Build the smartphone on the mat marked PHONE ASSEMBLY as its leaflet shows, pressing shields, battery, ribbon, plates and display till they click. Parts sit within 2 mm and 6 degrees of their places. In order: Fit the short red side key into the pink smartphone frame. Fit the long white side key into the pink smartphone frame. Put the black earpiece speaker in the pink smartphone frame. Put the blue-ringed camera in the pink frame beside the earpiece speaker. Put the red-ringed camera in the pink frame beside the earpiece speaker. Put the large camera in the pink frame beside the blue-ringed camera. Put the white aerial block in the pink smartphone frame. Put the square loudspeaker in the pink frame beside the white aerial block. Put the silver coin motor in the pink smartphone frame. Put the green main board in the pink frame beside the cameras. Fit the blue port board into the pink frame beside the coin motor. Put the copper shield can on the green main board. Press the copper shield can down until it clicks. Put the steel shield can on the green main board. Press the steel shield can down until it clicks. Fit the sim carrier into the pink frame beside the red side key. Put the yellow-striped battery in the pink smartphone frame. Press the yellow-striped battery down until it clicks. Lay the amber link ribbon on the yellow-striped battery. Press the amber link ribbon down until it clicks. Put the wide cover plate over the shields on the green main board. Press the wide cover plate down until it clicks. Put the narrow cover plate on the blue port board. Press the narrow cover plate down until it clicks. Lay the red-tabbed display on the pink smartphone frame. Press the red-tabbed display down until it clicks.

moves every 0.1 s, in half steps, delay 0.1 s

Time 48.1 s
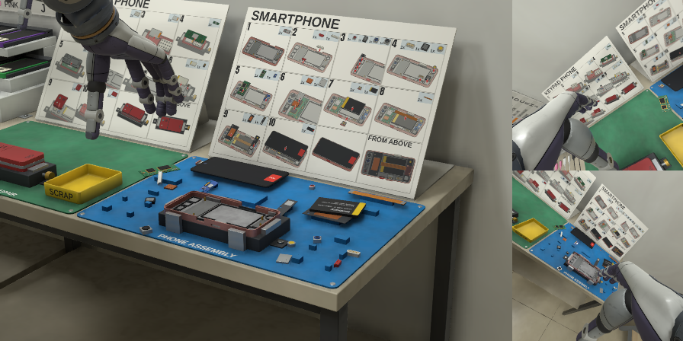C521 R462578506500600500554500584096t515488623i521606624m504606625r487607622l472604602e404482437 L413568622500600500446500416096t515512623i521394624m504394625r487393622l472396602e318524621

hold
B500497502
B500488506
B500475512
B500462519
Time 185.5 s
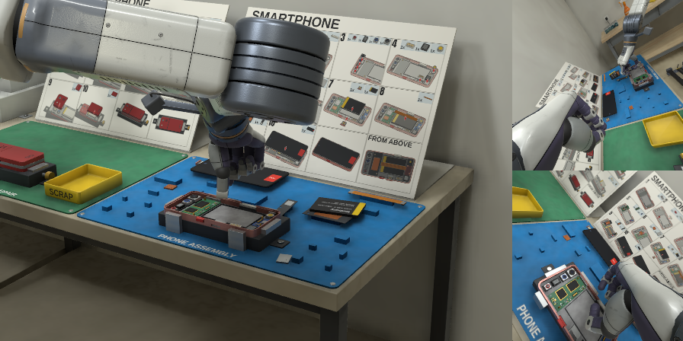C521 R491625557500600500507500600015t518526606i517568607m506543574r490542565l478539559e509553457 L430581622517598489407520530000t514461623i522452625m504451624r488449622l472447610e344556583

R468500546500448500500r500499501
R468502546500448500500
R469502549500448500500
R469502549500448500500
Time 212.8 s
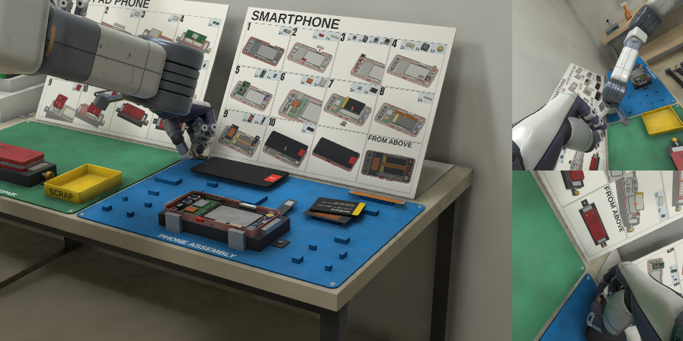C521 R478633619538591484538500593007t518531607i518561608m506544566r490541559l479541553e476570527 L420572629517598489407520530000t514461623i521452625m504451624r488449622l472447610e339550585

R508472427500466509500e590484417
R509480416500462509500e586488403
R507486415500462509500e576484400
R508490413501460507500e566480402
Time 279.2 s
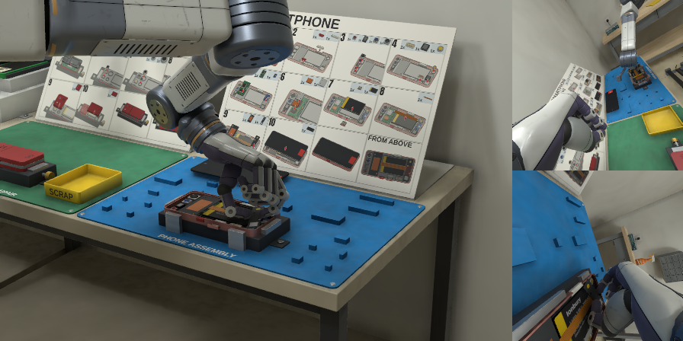C521 R503630540507587452598485488004t517532607i518560609m506543574r490540566l478539559e502548502 L420572629517598489407520530000t514461623i521452625m504451624r488449622l472447610e339550585

Rr500500497
Rt500504498i500495498m500500497r500500497l501500497
Rt500503499m500500497r500500497
R500498500m500500497r500500497l500500498
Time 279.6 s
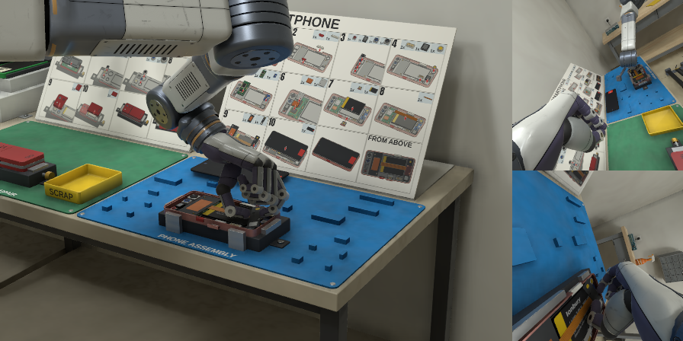C521 R503631540507587452598486488004t518532606i518560608m506543570r490540563l479539557e502548502 L420572629517598489407520530000t514461623i521452625m504451624r488449622l472447610e339550585

R500492500t500503499m500500497r500500497l500500498
R500488500
R500486500m500500497r500501498l500501498
R500490500 Li501498500
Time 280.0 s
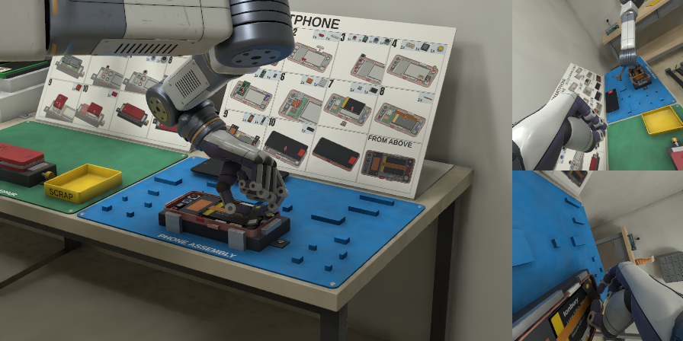C521 R503629540507587452598485488004t518532607i518560608m506544567r490540560l479539554e503547501 L420572629517598489407520530000t514461623i521452625m504451624r488449622l472447610e339550585

hold
Rt500504498m500501499r499501499l500501499
hold
R501502498500502500500
R501500498501510503500
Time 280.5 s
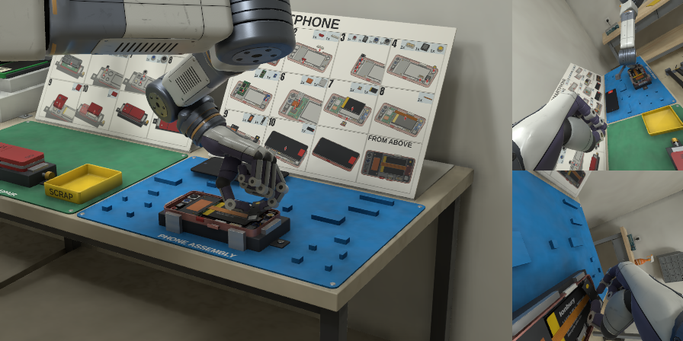C521 R503628540507587452598486488005t518532607i518560608m506544564r490541558l478541553e503547501 L420572629517598489407520530000t514461623i522452625m504451624r488449622l472447610e339550585

R504500497503520506500
R506500494504530509500
R506500492503536511500
R506500494502536513500e502494496
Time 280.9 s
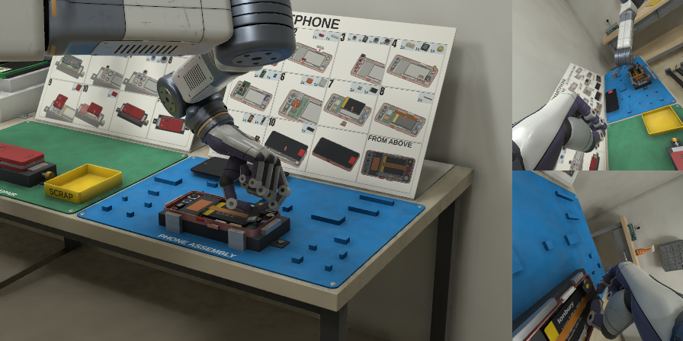C521 R503628539494588453595491470005t518532607i518560608m506544564r490541558l478541553e503548499 L420572629517598489407520530000t514461623i522452625m504451624r488449622l472447610e339550585

R506502494501536514500e500486504
R505504496501530512500e499490506
R504506497498522508500
hold
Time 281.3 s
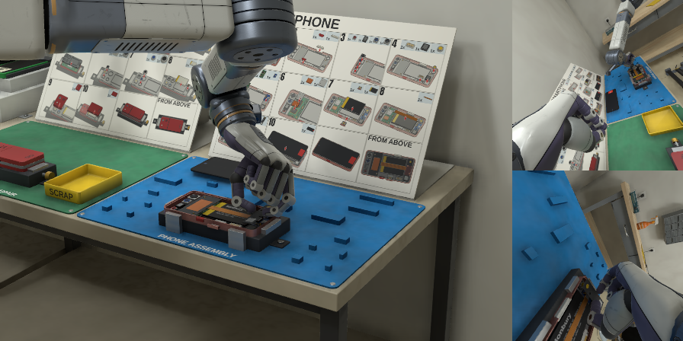C521 R504629538476587458586499448005t518532607i518560608m506544564r490541558l478541553e503546500 L420572629517598489407520530000t514461623i522452625m504451624r488449622l472447610e339550585

R500502500
R498500499500500500500 Li500498500
hold
hold
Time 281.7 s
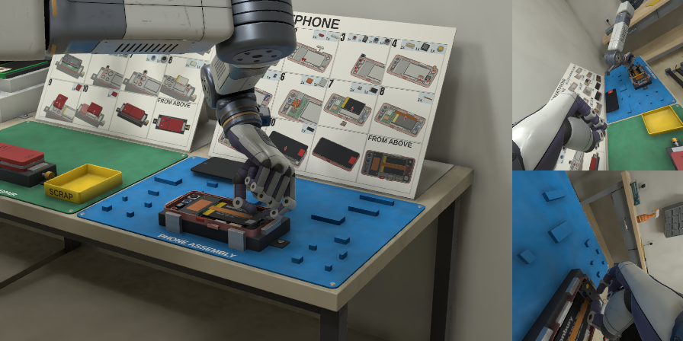C521 R503629538473587458584500446005t518532607i518560608m506544564r490541558l478541553e503547500 L420572629517598489407520530000t514461623i522452625m504451624r488449622l472447610e339550585

R500500500500496500500
R500502500500494500500
hold
R500504500
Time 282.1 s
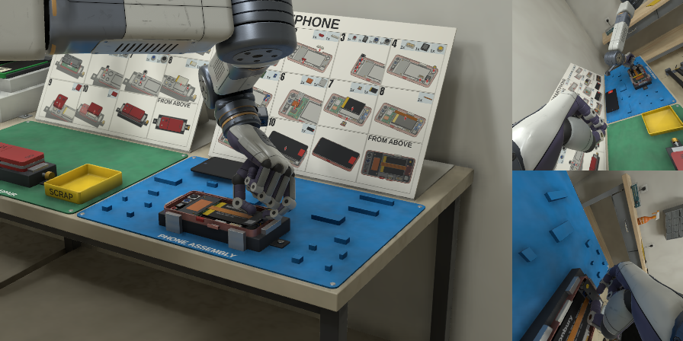C521 R504629538474587457586500448005t518532607i518560608m506544564r490541558l478541553e503547500 L420572629517598489407520530000t514461623i522452625m504451624r488449622l472447610e339550585

R499504502
R500504500
R500502500
hold
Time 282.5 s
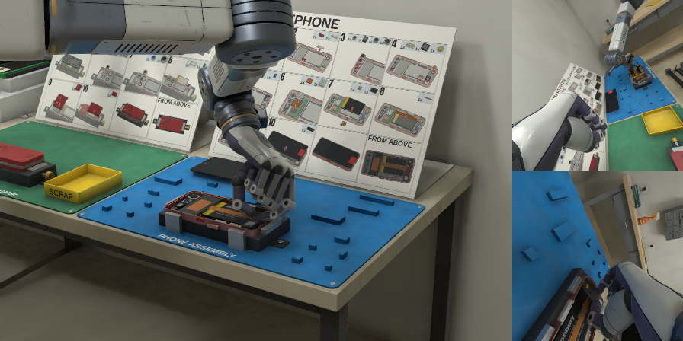C521 R503630538474587457586500448005t518532607i518560608m506544564r490541558l478541553e503547500 L420572629517598489407520530000t514461623i522452625m504451624r488449622l472447610e339550585

hold
Rt499502499i500498499
R500500500t500501500i500499500
R500496500t500498500i500502500
R500492500t500495501i499505500
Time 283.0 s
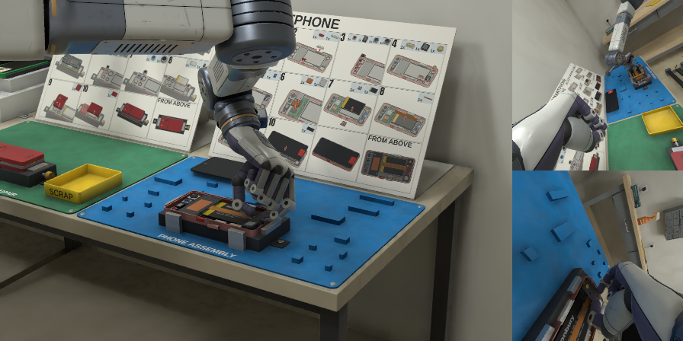C521 R503630538474587457586500448005t518532607i518560608m506544564r490541558l478541553e503547500 L420572629517598489407520530000t514461623i522452625m504451624r488449622l472447610e339550585

R500488500t500496500i499506500m500500501r500500501l500500501
R500490500502498501500t500505500i501494500m500499510r500499508l501498507
R500494500506482501500t500506499i501494499
R500496500512464502500i501494499
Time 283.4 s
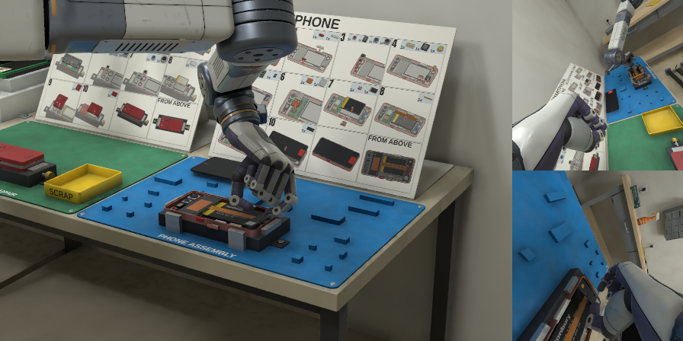C521 R503628538475587458587501450005t518531607i518561609m507543570r490540563l479540557e504546498 L420572629517598489407520530000t514461623i522452625m504451624r488449622l472447610e339550585

R500498500516456504500t500502500i501494500
R500498500518456505500t500501500
R500500500516456504500t500502500i501495500
R500500500516456504500t500503499i500497499e513486455
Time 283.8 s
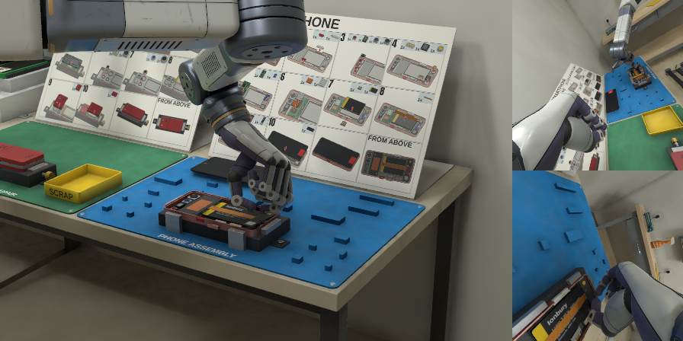C521 R504627538487592463599508485000t518535607i519553608m506543574r490540566l479539560e507543489 L420572629517598489407520530000t514461623i522452625m504451624r488449622l472447610e339550585

R500500500516456504500t500504500
R500498500519456503500i500499500
R500498500519456503500t500504500
R501498498516456504500t500505500
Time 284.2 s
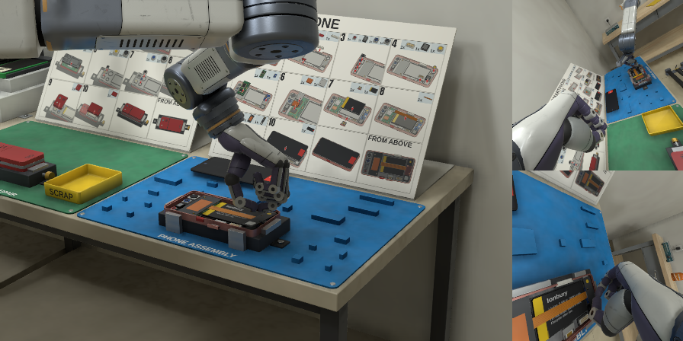C521 R504627539495595470598510515000t518539607i519552608m507543574r490540566l479539560e510541478 L420572629517598489407520530000t514461623i522452625m504451624r488449622l472447610e339550585

R501500498516456504500t500501499i500498499
R503500499518456505500t500502498i500496498m500500498r500500498l500500498
R503500499518456505500m500500497r500500497l500500497
R501500498518456505500m500500497
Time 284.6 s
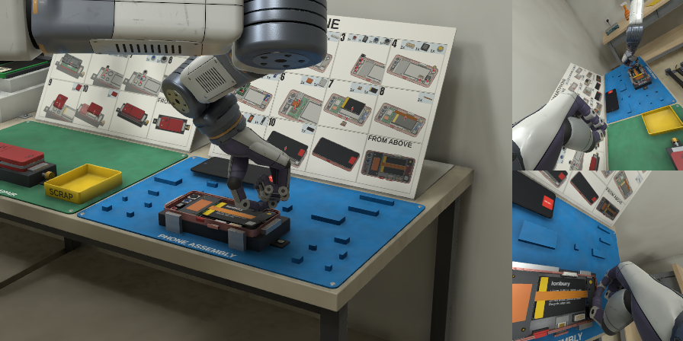C521 R505627539500598481588509547000t517540606i519551608m507543573r490540565l479539559e511541464 L420572629517598489407520530000t514461623i522452625m504451624r488449622l472447610e339550585

R501500498518456505500m500500497r500500497l500501498
R504500497517456502500m500500497r500501498l500501498
R504500497517456502500r500501498 Li500497500
R503500499516460504500
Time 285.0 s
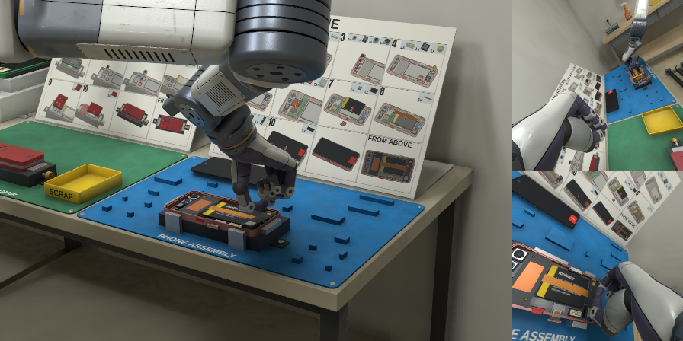C521 R505627539502600493567504575000t517540606i519551608m507544569r490541561l478540556e509540451 L420572629517598489407520530000t514461623i521452625m504451624r488449622l472447610e339550585

R503500499512476504500
hold
Ri500498499
R502500501500500500500t500502499
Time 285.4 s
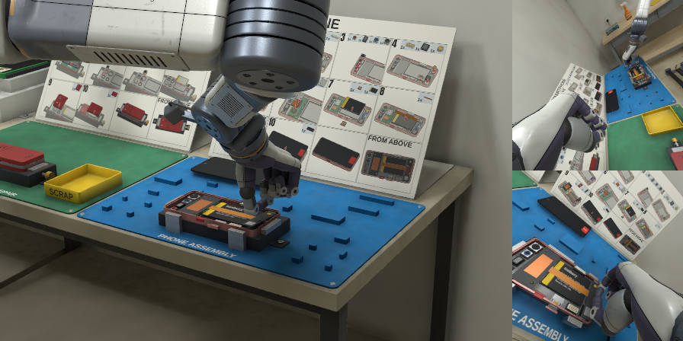C521 R505627539500600500555500584000t517540606i519551608m507544569r490541561l478540555e508540447 L420572629517598489407520530000t514461623i521452625m504451624r488449622l472447610e339550585

hold
hold
R499510502i501499499
R499520502
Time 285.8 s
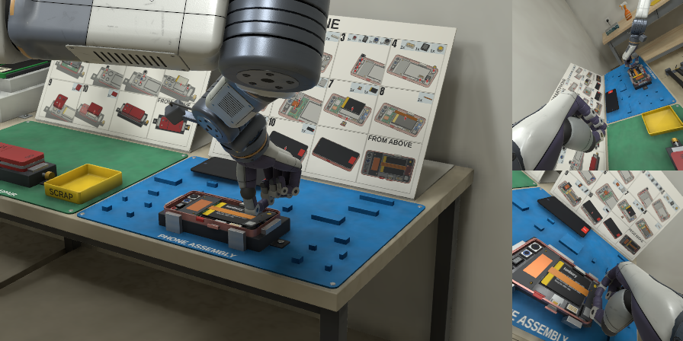C521 R505629539500600500554500584000t517540606i520551608m507544569r490541561l478540555e508540447 L420572629517598489407520530000t514461623i521452625m504451624r488449622l472447610e339550585

R499520502
R500512500
R500506500
R502502501
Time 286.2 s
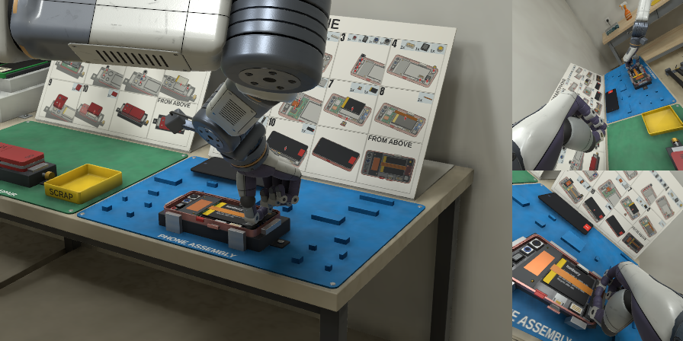C521 R505631540500600500554500584000t517540606i520551608m507544569r490541561l478540555e509541449 L420572629517598489407520530000t514461623i521452625m504451624r488449622l472447610e339550585

Rt501503498i500497498m500500499r500500499l501500499
Rm500501498r500501498l501501498
R500494500i500496498m500500497r500501498
R500490500t500504498m500500497r500501498l500501498
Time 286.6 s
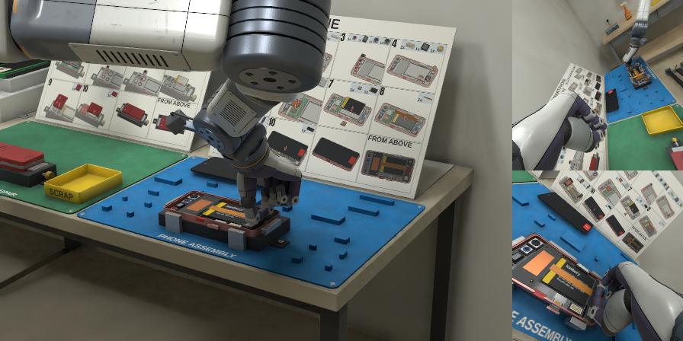C521 R506631540500600500554500584000t518540606i520551608m507544567r490542559l479541553e509541449 L420572629517598489407520530000t514461623i521452625m504451624r488449622l472447610e339550585

R500484500m500500498
R500480500
Rr500500499
R498496499
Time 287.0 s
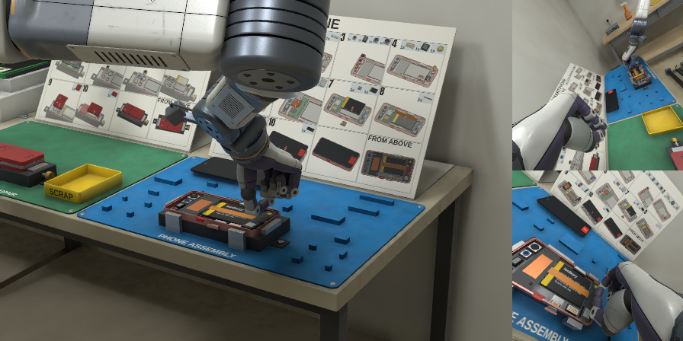C521 R506627540500600500555500584000t517540606i519551608m507544565r490542558l478541552e508540447 L420572629517598489407520530000t514461623i521452625m504451624r488449622l472447610e339550585

hold
R500500500t501502499i501498499
R500502500m500500501r500500501l500499501
R500512500m500500502r500500502l500499502
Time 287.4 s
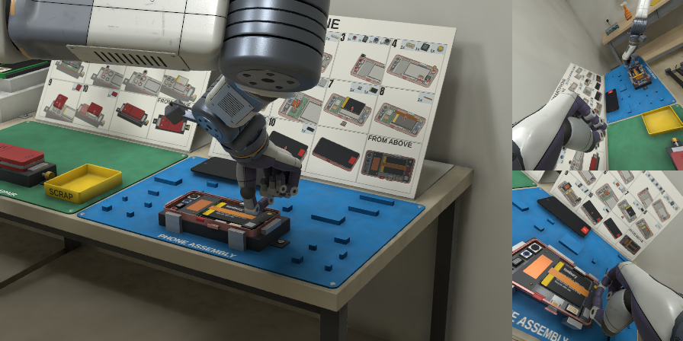C521 R506627540500600500554500584000t518540606i520551608m507544565r490542558l478541552e508540447 L420572629517598489407520530000t514461623i521452625m504451624r488449622l472447610e339550585

R498520499t500502499i500498499m500500502
R498520499m500500502r500500502
R500514500l501500501
R502506501
